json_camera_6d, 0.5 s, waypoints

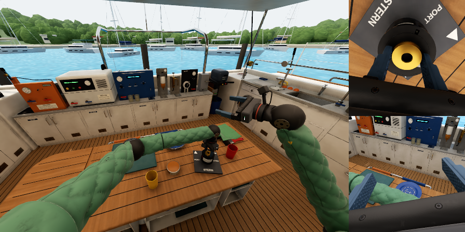R 236 -52 534, -63 -27 73, 72 -56 41, 110. L 255 275 872, 1 84 54, -45 -48 76, 48. Camera 812, 0 -84 -54
{"right": {"position": [0.236, -0.052, 0.534], "rotation": [-0.300, -0.778, -0.551, 0.718, -0.565, 0.407], "gripper": 0.110}, "left": {"position": [0.255, 0.275, 0.872], "rotation": [-0.895, 0.248, -0.372, -0.447, -0.480, 0.755], "gripper": 0.048}}

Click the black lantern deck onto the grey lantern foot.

{"right": {"position": [0.237, -0.052, 0.537], "rotation": [-0.300, -0.779, -0.551, 0.718, -0.564, 0.407], "gripper": 0.110}, "left": {"position": [0.256, 0.277, 0.874], "rotation": [-0.895, 0.245, -0.374, -0.447, -0.477, 0.757], "gripper": 0.037}}
